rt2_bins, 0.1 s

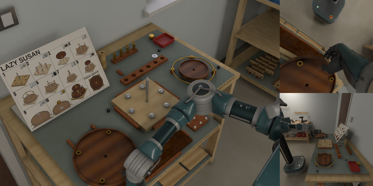R 497 147 21, 75 -9 -66, -65 9 -75, 29, tips 15 25 124, 21 69 125, 4 69 125, -13 70 122, -27 72 109. Base. Camera 73 578 1066, 46 -54 -70, -77 -64 0

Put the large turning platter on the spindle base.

0 129 128 127 126 114 128 177 128 128 128 128 128 128 128 128 128 128 128 128 128 128 128 128 128 128
